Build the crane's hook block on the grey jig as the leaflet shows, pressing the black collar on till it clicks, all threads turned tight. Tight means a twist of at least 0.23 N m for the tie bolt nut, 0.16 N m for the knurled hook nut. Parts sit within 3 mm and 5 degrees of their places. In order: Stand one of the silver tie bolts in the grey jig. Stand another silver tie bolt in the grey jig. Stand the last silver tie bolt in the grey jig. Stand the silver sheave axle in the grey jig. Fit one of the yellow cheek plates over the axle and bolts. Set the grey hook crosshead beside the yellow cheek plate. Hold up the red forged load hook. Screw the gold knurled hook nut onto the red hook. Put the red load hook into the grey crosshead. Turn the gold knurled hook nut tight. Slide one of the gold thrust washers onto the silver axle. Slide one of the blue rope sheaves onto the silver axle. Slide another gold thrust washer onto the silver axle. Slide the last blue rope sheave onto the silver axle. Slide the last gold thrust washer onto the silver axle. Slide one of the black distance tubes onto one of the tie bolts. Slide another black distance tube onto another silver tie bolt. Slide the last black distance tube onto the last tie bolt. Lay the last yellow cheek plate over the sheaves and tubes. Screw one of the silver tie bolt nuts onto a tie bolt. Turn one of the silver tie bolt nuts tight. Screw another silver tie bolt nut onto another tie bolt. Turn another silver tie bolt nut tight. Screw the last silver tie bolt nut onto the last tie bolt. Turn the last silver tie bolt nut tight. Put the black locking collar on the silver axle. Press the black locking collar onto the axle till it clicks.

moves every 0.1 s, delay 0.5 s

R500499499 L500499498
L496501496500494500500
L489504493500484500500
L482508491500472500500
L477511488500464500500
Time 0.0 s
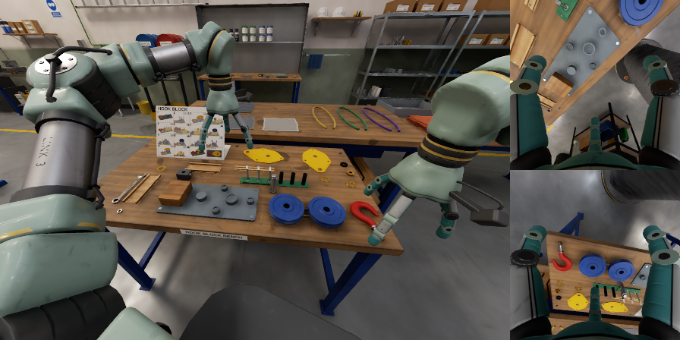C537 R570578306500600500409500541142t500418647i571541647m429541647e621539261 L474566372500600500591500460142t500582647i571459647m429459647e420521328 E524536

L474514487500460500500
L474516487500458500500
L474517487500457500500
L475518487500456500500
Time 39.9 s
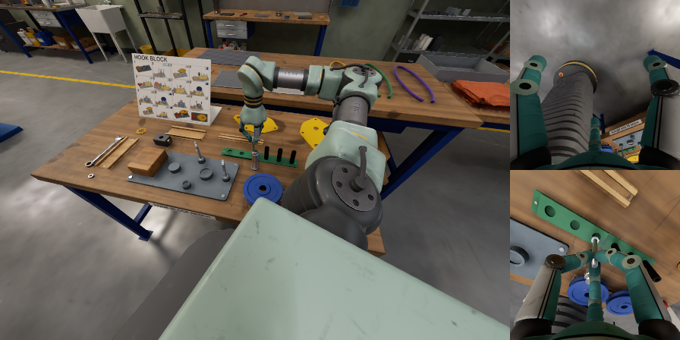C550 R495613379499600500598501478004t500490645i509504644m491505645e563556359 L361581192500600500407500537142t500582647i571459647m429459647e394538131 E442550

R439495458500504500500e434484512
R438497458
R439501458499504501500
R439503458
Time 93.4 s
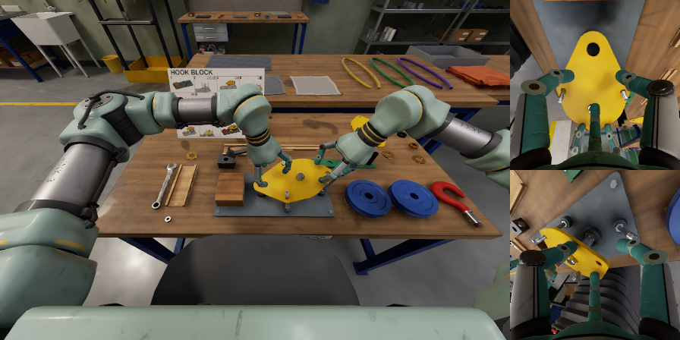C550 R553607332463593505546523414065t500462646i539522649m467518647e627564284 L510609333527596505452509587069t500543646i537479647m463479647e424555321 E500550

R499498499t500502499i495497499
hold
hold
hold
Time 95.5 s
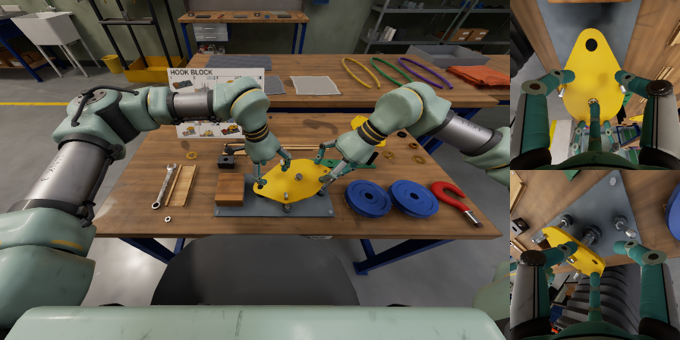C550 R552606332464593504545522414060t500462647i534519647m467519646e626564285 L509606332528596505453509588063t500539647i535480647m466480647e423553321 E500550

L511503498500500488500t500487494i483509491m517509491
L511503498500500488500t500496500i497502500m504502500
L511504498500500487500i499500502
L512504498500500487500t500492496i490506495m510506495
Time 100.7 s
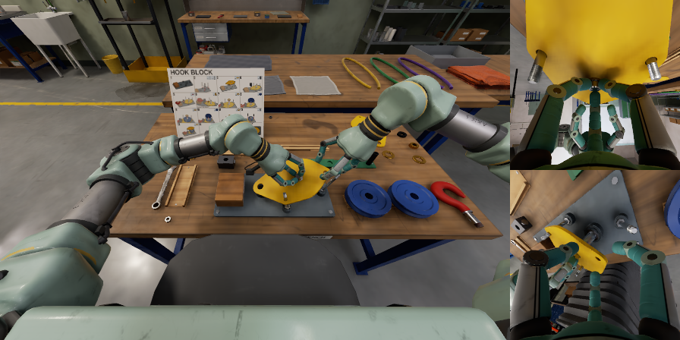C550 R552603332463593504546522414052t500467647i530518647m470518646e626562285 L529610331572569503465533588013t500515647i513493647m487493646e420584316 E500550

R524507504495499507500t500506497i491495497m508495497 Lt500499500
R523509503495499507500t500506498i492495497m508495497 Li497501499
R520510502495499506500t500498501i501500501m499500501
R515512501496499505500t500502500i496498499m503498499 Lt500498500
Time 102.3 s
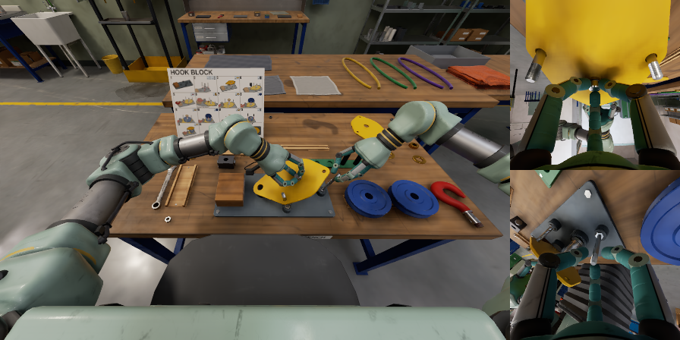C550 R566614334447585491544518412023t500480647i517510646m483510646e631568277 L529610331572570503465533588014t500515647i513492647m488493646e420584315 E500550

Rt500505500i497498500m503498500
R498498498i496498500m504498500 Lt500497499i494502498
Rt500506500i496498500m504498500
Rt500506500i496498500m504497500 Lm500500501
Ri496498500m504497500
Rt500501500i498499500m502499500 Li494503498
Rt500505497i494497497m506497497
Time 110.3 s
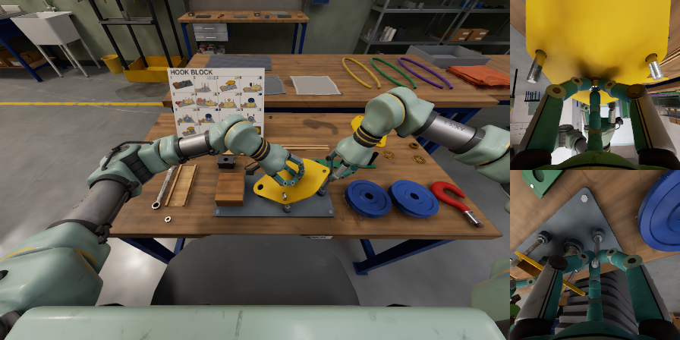C550 R560614333479598497545507411004t500491645i510506645m491504645e625563288 L529610331572570503465533588013t500515647i513493646m488493647e420584315 E500550

R499499498
Ri485489490m515493491
R498500498 Lm499500500
R498500498t500510495i488492493m511495494
Rt500503498i496497497m504498498
Rt500499500i500501500m499500500
Rt500498500i501501500m498501500
Rt500497500i502502500m497501500
hold
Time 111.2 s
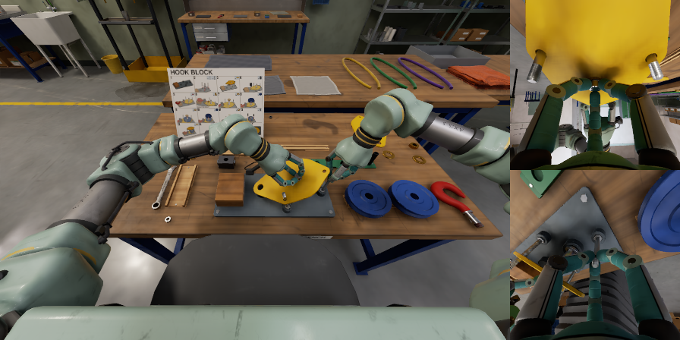C550 R560614333479598497545507411004t500491645i510505645m492505645e625563287 L529610331572570503465533588013t500515647i513493647m488493647e420584315 E500550

Ri502501500
Rt500498500i500499500m499501500
Rt500495500i503501500m497502500
Rt500491501i506503501m493504501 Lm500500499
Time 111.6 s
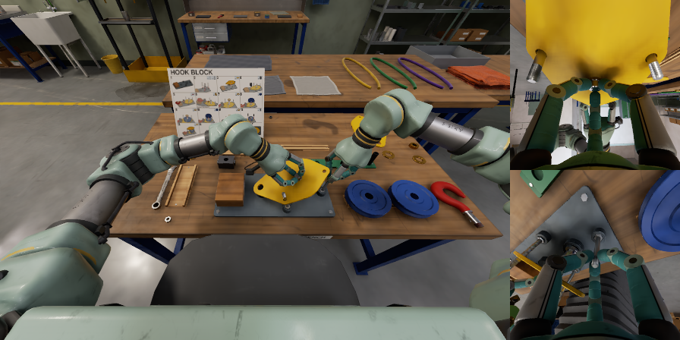C550 R560615333479598498545507411008t500489646i511507646m490505645e625563288 L529610331572570503465533588013t500515646i513493647m487493647e420584316 E500550

Ri506504501m493504501
Lm501500500
Rt500498500 Lm500500501
Ri501501500m499501500
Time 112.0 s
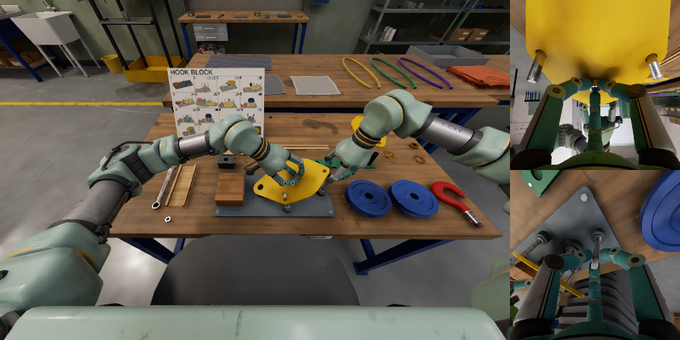C550 R560615333479598497545507411012t500487646i513508645m488506645e624564288 L529610331572570503465533588013t500515646i513493646m487493647e420584315 E500550

R500498499
R502494498
R506489498
R508485498
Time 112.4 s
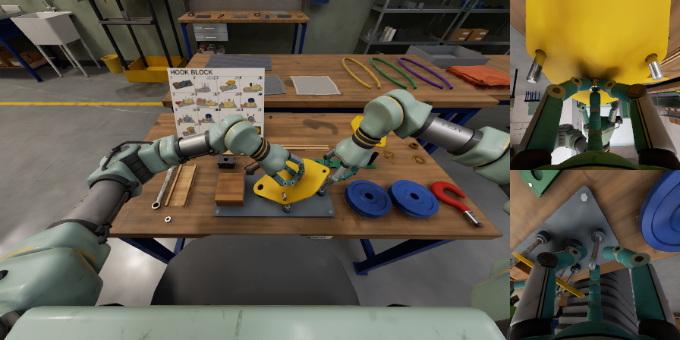C550 R560615333479598497545507411027t500478647i519511646m481510646e625563288 L529610331572570503465533588013t500515646i513493646m487493646e420584315 E500550

R510484498t500495500i504502500m496503500
R509483498t500487500i512506500m489507500
R507483499501500499500t500486500i513507500m487507500
R503483498501499499500
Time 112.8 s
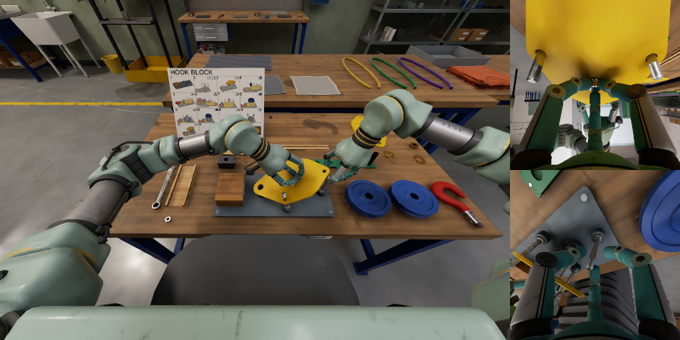C550 R560615333479598497545507411029t500477647i519511646m480511646e625563287 L529610331572570503465533588013t500515646i513493646m487493647e420584315 E500550

R499483498502499499500 Lt500495499
R495483497503498499500
R491484497503498499500
R488486497503498499500
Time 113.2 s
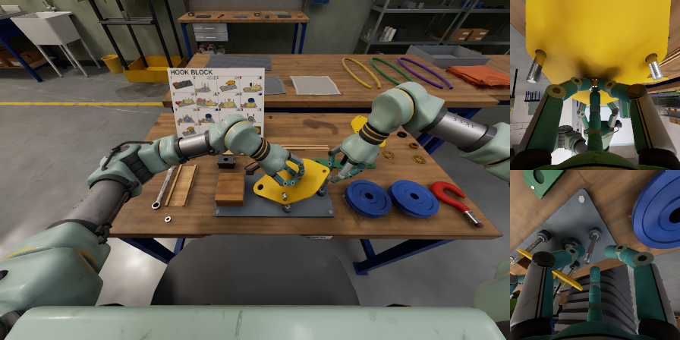C550 R563610332479598498545507411039t500472647i523513646m477514646e626561286 L529610331572570503465533588013t500515646i513493646m487493647e420584315 E500550

R486487497503498499500 Lt500496498
R485490498503498499500
R486493498503498499500
R489496498
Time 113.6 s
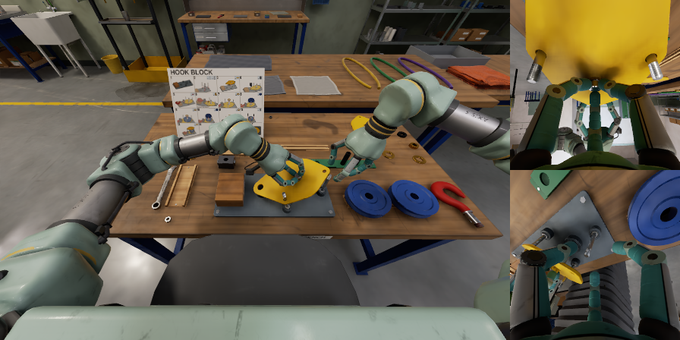C550 R564605332480598499546509411059t500462647i533519646m467518646e626558285 L529610331572570503465533588013t500514647i513493647m487493647e420584315 E500550

hold
hold
Li494504497
hold
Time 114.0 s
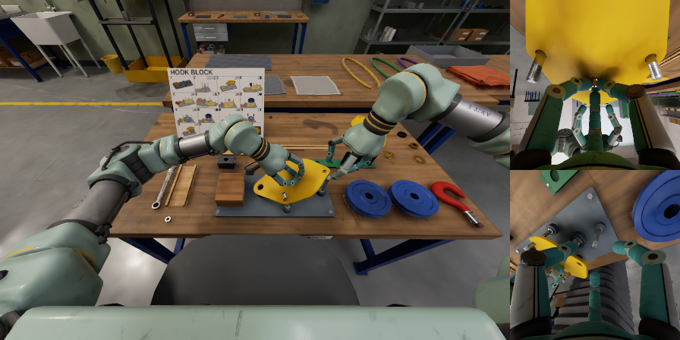C550 R560602332481598502548511413060t500462647i533519646m467519646e625557287 L529610331572570503465533588013t500514647i513492647m487493647e420584315 E500550

Lt500497497m501500499
R498499499500500504500
R496498498500500511500 Lt500497498
R493498498499500519500
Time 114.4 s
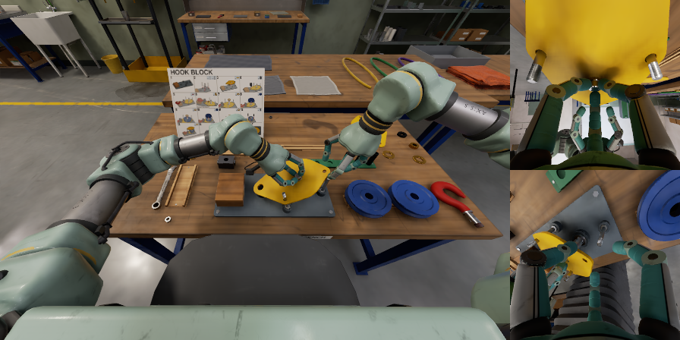C550 R557601332482598503549512414060t500462647i533519646m467519646e624556289 L529610331572570503465533588013t500514647i513492647m487493647e420584315 E500550

R492498497498499524500 Lm503502498
R491499497498499526500 Lt500493496i489506494m509505495
R491499497498499526500 Lt500488494i484509491m514508492
R491499498498500522500 Li483509490m514508492
R490499498499500516500 Lt500487493i481510488m516509490
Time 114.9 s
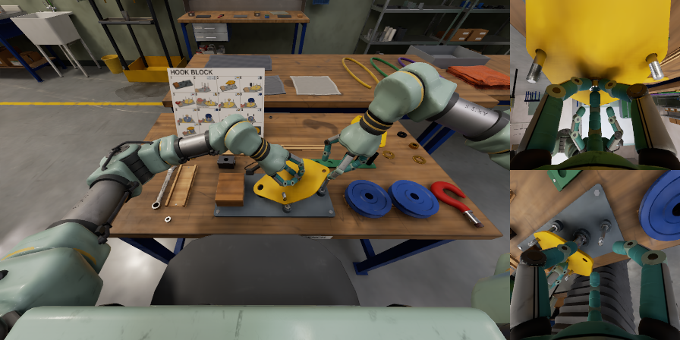C550 R557601332478598503548514414060t500462647i533519646m467519646e625557288 L529610331572570503465533588013t500515646i513493646m488493646e420584315 E500550

R490498499
R489498499500500504500 Li481509489
R489498499 Li481510488
R490498499
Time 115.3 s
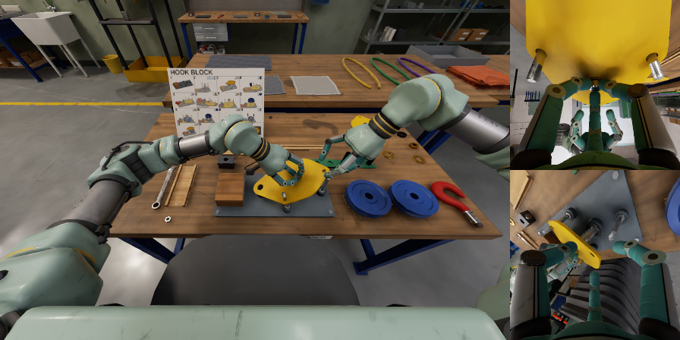C550 R553601331454589501544524414060t500462647i533519646m467519646e629564281 L529610331572570503465533588012t500515646i513493646m489494645e420584316 E500550

R492497499
R495496499
R497496499
hold
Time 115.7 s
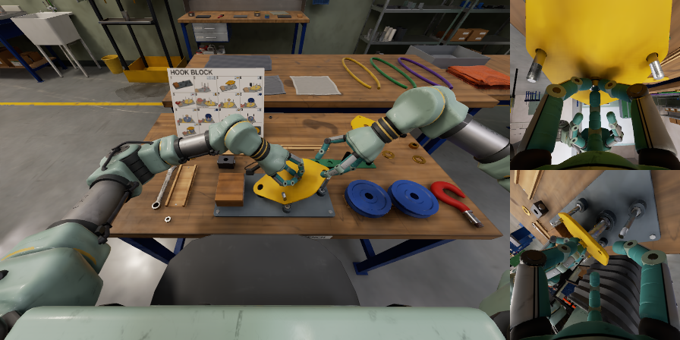C550 R550600331442581500541529413060t500462647i533519646m467519646e630567279 L529610331572570503465533588012t500514645i513494646m489494645e420584316 E500550

hold
R499498498
hold
Ri499500500 Lt500487494i480510488m517510490
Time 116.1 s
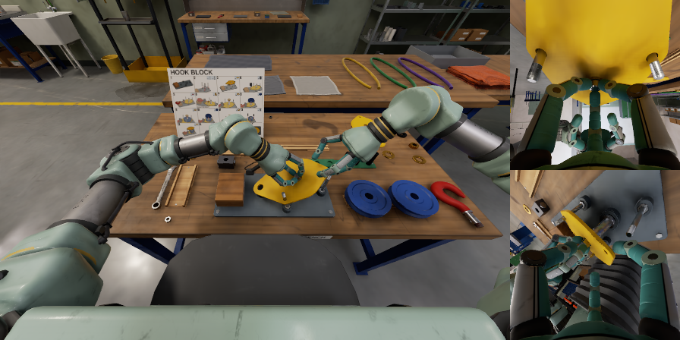C550 R548600331441581500541529413060t500462647i533519646m467519646e629568280 L529610331572569503465533588012t500514645i513494646m489494645e420584316 E500550

R499498499
hold
R498499500 Li481509489m516509490
Lt500489494i483507490m514508491
Ri498500500 Lt500490495i485506492m512507492
R498499499i498499500 L499499499t500491496i486505493m511506493
L498498499i487505493m510506494
L497498499t500492496
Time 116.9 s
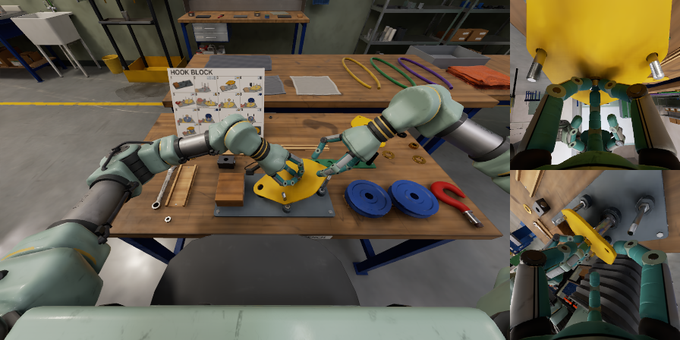C550 R548599331441581500541529413060t500462647i534519647m467519646e629567281 L529610331572569503465533588011t500515646i513494646m489494646e420584316 E500550

L496497499i488505494
L496497499m510505494
L495497499t500495498i492503497m506503497
L495497499
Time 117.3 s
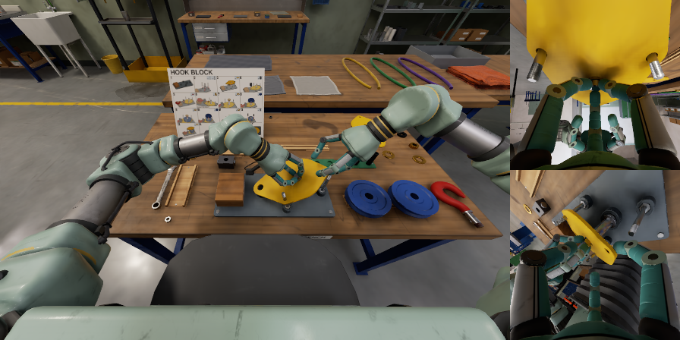C550 R547600331442581500541529413060t500462647i533519647m467519646e629568281 L529610331572569503465533588012t500515646i512494646m489494646e420584316 E500550

L496497499i497502498
L497498499t500500501i498502499m499499501
Lt500501500i499501499m498499501
Lt500502501i501500500
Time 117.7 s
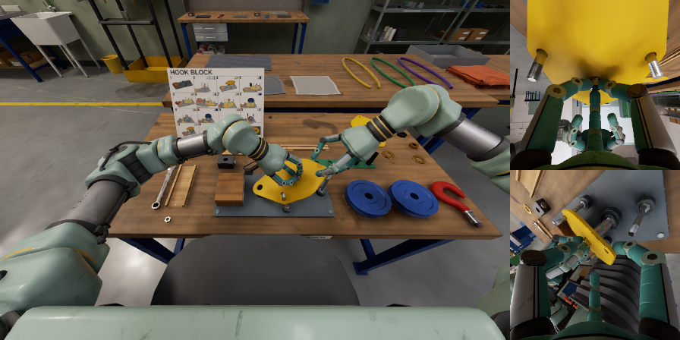C550 R547600331441581500541529413060t500462647i533519647m467519646e628568281 L528610331572569503465533588005t500512645i510494645m493496643e418584315 E500550

Ri492496498 Lm498499501
Ri491495498 Li501499501m498499501
Ri490494497 Li501499501
Ri490493497 Lt500502502i504497502m496497502
